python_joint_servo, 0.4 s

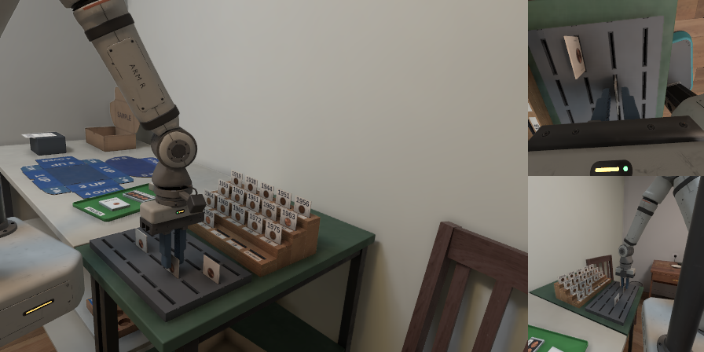R joints -58 20 132 -1 28 71, 262 320 870, 0 -1 -100, -22 -98 1, 17. Torso joints 472. Base. Camera 733 -133 1238, -50 82 -28, 84 54 8
arm.servo_j([-1.012, 0.357, 2.304, -0.014, 0.486, 1.247])
arm.gripper.move(0.017)
torso.move(0.472)
base.move(0.000, 0.000, 0.000)

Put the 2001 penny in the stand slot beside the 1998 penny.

arm.servo_j([-1.011, 0.360, 2.302, -0.014, 0.485, 1.246])
arm.gripper.move(0.008)
